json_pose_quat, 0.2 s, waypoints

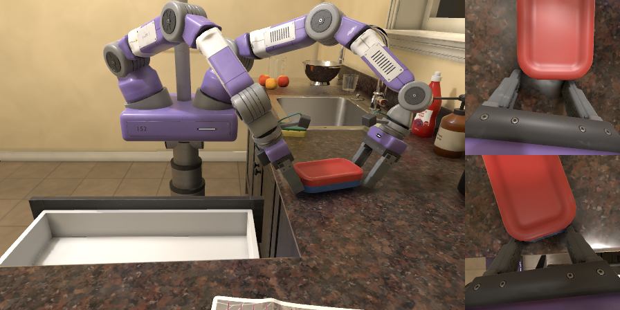R 436 313 930, -4 49 -87, 100 10 0, 71. L 411 498 928, 4 -43 -90, -99 -11 1, 71. Camera 1123 138 1304, -91 3 -41, 3 100 2
{"right": {"position": [0.436, 0.313, 0.930], "rotation": [0.189, -0.649, -0.716, -0.174], "gripper": 0.071}, "left": {"position": [0.411, 0.498, 0.928], "rotation": [0.150, 0.725, -0.652, 0.162], "gripper": 0.071}}

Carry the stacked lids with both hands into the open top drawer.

{"right": {"position": [0.432, 0.325, 0.930], "rotation": [0.191, -0.645, -0.720, -0.173], "gripper": 0.070}, "left": {"position": [0.414, 0.486, 0.929], "rotation": [0.151, 0.726, -0.650, 0.166], "gripper": 0.070}}
